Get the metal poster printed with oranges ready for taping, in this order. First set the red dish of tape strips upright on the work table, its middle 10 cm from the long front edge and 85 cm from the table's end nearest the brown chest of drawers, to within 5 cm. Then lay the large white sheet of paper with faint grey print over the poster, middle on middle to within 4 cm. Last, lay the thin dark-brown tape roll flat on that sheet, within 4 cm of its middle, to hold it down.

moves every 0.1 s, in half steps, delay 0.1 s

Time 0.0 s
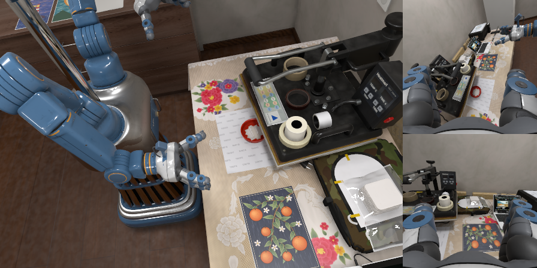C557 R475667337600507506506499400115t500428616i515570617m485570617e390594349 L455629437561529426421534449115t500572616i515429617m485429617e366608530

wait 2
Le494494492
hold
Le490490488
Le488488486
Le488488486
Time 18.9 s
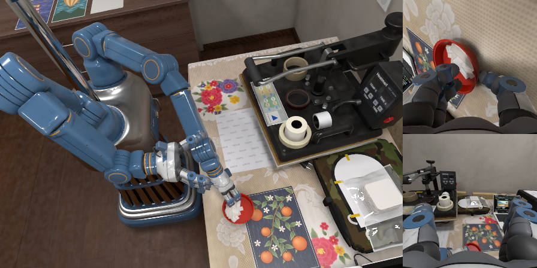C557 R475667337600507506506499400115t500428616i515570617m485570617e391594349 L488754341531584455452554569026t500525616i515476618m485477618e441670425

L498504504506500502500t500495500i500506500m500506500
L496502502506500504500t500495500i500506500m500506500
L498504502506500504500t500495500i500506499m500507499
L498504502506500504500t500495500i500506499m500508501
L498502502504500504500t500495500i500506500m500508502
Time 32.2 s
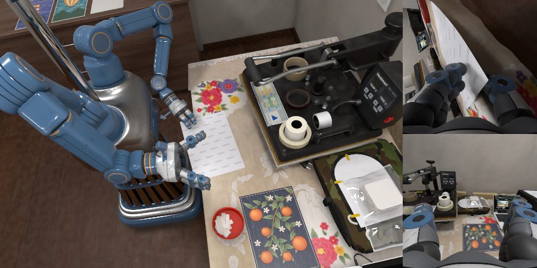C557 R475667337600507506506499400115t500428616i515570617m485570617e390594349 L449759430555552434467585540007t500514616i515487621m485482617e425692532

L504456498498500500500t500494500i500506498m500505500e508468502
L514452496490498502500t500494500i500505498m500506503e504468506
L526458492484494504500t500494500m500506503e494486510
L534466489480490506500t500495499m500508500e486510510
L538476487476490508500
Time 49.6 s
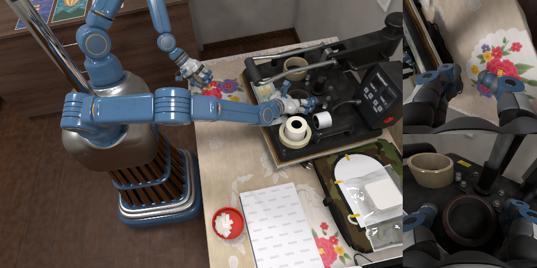C557 R557716418569541559568488428102t500437616i515562618m485562618e459648367 L470724455556574463429566526024t500524616i515478617m485478617e423622519

Rt500511500i500489500m500489500
Rt500510500i500489500m500489500
Rt500507500i500489500m500489500
Rt500501500i500501500m500499500
Rt500503500i500501500m500497500
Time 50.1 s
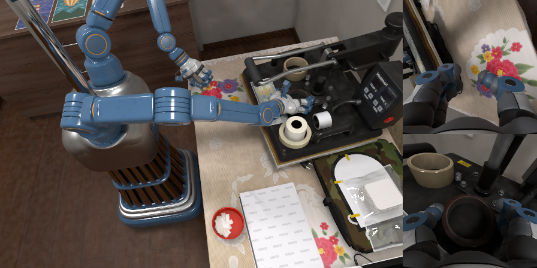C557 R557716418569541559568488428079t500448616i515547618m485552618e459648367 L470724455556574463429566526024t500524616i515478617m485478617e423622519

Rt500507500i500499500m500494500
Rt500508500
Rt500509500i500495500m501491500
R500498500m501490500
R498496500i500496500m501489500
R494490498t500508499m501488500
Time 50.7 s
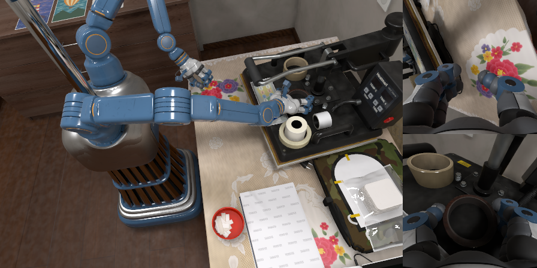C557 R557716418569541559568488428075t500450616i515544618m484553617e459648367 L470724455556574463429566526024t500524616i515478617m485478617e423622519

R486486496
R470484492
R456482485
R444484481
R440490479
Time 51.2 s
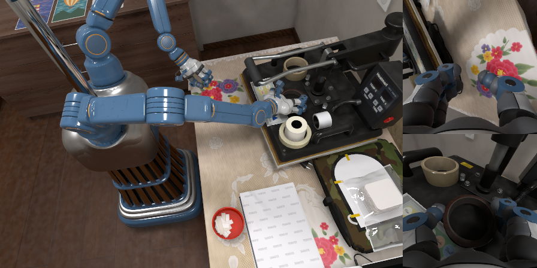C557 R548712414570541559568488428074t500451616i515542618m484553617e455640361 L470724455556574463429566526024t500524616i515478617m485478617e423622519

R462494487
R488498496
hold
R500500500
R494500498
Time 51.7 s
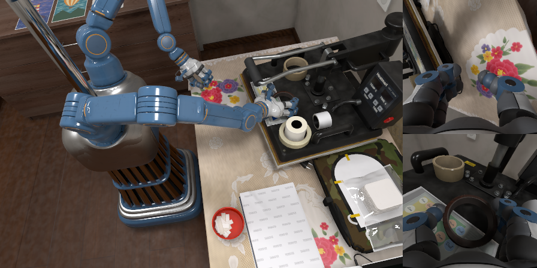C557 R543711413569541559568488428074t500451616i515542618m484553617e453636359 L470724455556574463429566526024t500524616i515478617m485478617e423622519

R474498492
R450498483
R424498475
R409498465
R411502453500502500500e461466463
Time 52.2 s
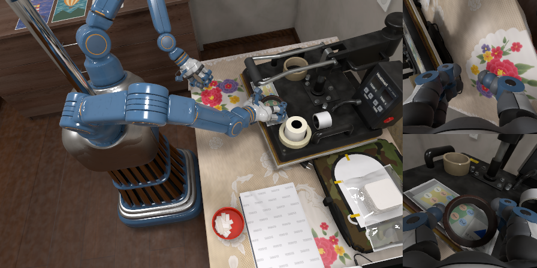C557 R527711407570541559568488428074t500451616i515542618m484553617e446628354 L470724455556574463429566526024t500524616i515478617m485478617e423622519

R421510439500504500500m503488500
R437518425500506500500
R455524413502508500500
R473528408502512500500
R487530404500512500500
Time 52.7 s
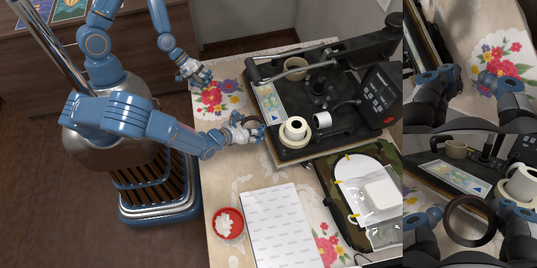C557 R512715388573540554563488424074t500451616i515542618m485553617e439625345 L470724455556574463429566526024t500524616i515478617m485478617e423622519

R493532402500512500500
R495532402500514500500
R495534402500514500500
R499534404500514500500
R505534404500512500500
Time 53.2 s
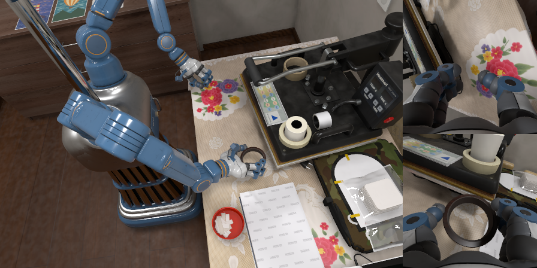C557 R511725361580540545553488416074t500451616i515542618m485553617e436631336 L470724455556574463429566526024t500524616i515478617m485478617e423622519

R511536406500512500500
R517538406500512500500
R525540410500510500500
R533542414498508500500
R541542417498506500500
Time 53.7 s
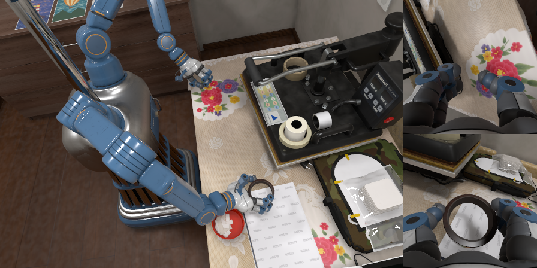C557 R517737333584541536544488411074t500451616i515542618m485553617e437647328 L470724455556574463429566526024t500524616i515478617m485478617e423622519

R545542419500506500500
R545542423500506500500
R537546439500506500500
R527550456
R514546476
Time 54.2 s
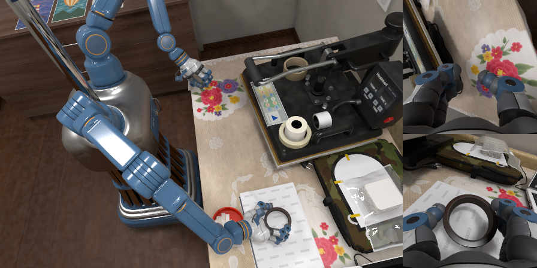C557 R528750314585541533541489409074t500451616i515542618m485553617e440669327 L470724455556574463429566526024t500524616i515478617m485478617e423622519

R504538492
R500520500
hold
Rm501488500
hold
R500500500
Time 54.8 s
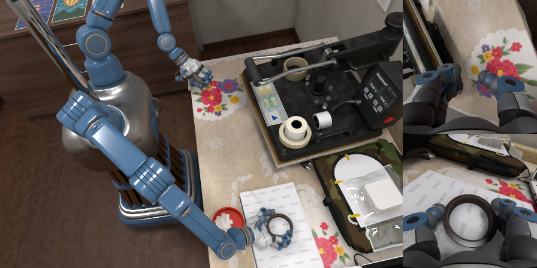C557 R528755313585541532540488409074t500451616i515542618m485553617e440676328 L470724455556574463429566526024t500524616i515478617m485478617e423622519

Rt500506500m500491500
Rt500502500m500497500
Rt500499500i500501500m501500500
Rt500498500i500502500m501501500
Rt500498500i500503500m501501500
Rt500498500i500504500m500502500
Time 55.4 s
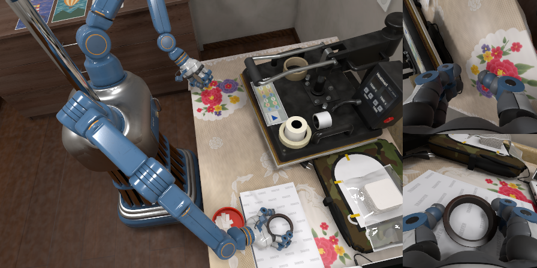C557 R528755313585541532540488409077t500449616i515543618m485555617e440676328 L470724455556574463429566526024t500524616i515478617m485478617e423622519

Rt500494500i500508500m500506500
Rt500490500i500516500m500510500
Rm500508500
Ri500510499m500503500
R498498500t500498500m500499500
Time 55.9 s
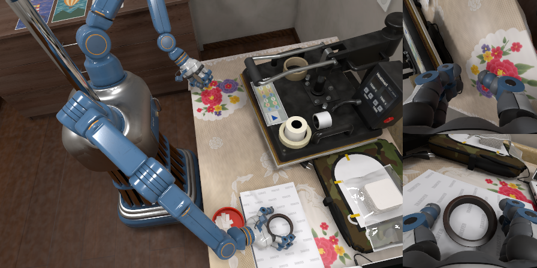C557 R528755313585541532540488409098t500440616i515558618m485563617e440676328 L470724455556574463429566526024t500524616i515478617m485478617e423622519

R498490500m500496500
R498478500
R494460498
R484444494500500504500
R460440485498502514500
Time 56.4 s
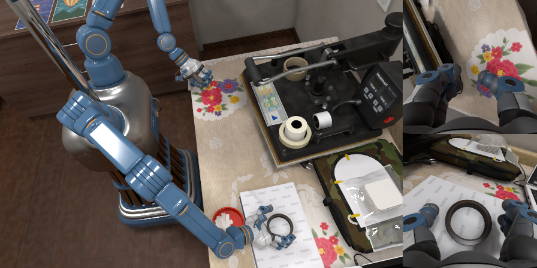C557 R526747312585542532540489409098t500439616i515559617m485560617e439666326 L470724455556574463429566526024t500524616i515478617m485478617e423622519

R438442477496504522500
R426442475496502524500
R422446473496502526500
R422446471498504528500
R428450473498504526500
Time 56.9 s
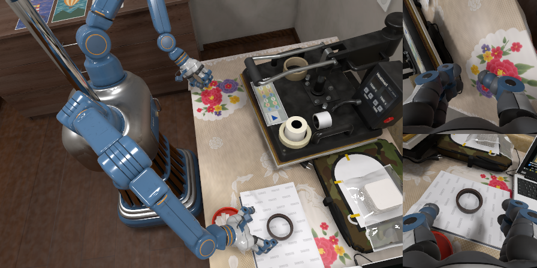C557 R509733306576559528539493408098t500439616i515559617m485560617e434644326 L470724455556574463429566526024t500524616i515478617m485478617e423622519

R456468483498502516500
R486490494
hold
hold
hold
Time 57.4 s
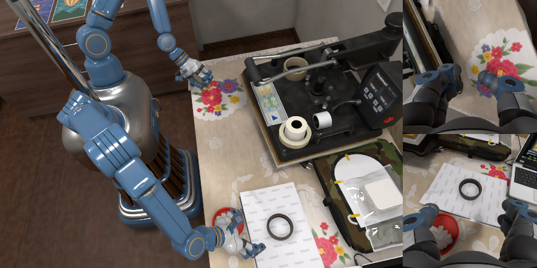C557 R502727303570567526538496408098t500439616i515559617m485560617e430633328 L470724455556574463429566526024t500524616i515478617m485478617e423622519

hold
hold
R500500500500500502500
hold
hold
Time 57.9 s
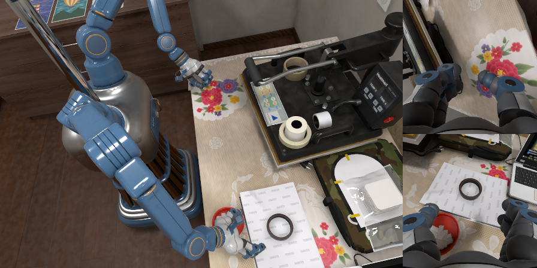C557 R502727303569567526538496408098t500439616i515559617m485560617e430633329 L470724455556574463429566526024t500524616i515478617m485478617e423622519

hold
hold
hold
hold
hold
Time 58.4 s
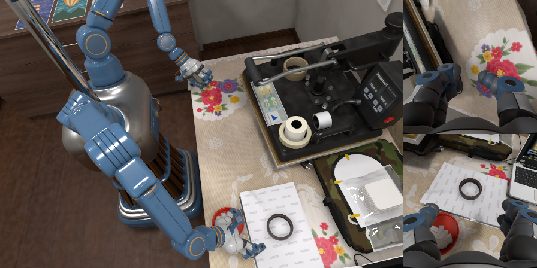C557 R501727303569567526538496408098t500439616i515559617m485560617e430633329 L470724455556574463429566526024t500524616i515478617m485478617e423622519

hold
hold
hold
hold
hold
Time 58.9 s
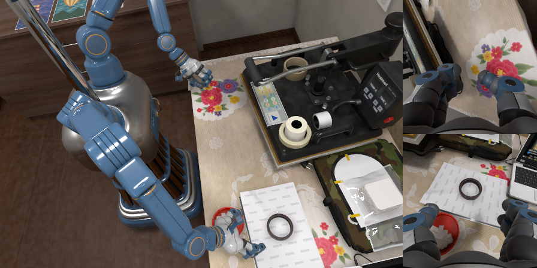C557 R501727303569567526538496408098t500439616i515559617m485560617e430633329 L470724455556574463429566526024t500524616i515478617m485478617e423622519

done
